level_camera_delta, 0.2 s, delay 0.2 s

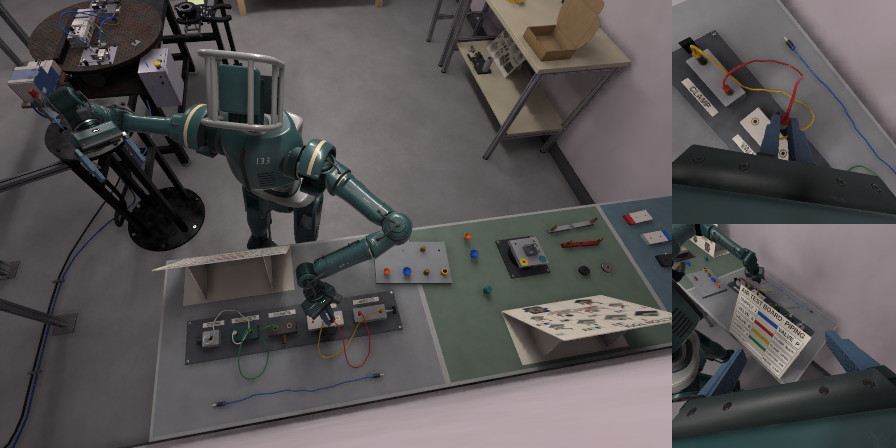R -582 738 580, 57 58 -59, -51 -32 -80, 110. L 7 1096 244, 34 84 -42, -69 -9 -72, 12. Base. Camera 2099, 2 88 48, 100 -3 0

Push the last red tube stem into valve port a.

R500500500 L529515529489511477488 B500500500
